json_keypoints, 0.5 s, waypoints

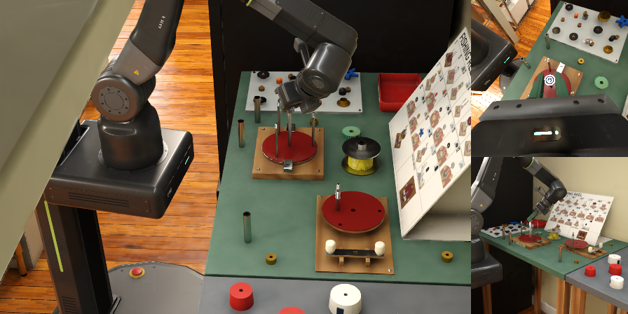R 425 70 133, -44 53 -73, 77 64 0, 21. Base. Camera 729 -1367 1041, -24 78 -58, 96 26 -4
{"arm": {"points": [477.6, 7.3, 220.4, 409.5, 57.3, 132.8, 441.0, 83.5, 132.8]}, "base": [0.0, 0.0, 0.000]}

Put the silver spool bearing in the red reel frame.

{"arm": {"points": [477.4, 6.9, 174.2, 417.5, 63.7, 86.5, 432.9, 76.4, 86.5]}, "base": [-0.2, 0.1, 0.000]}
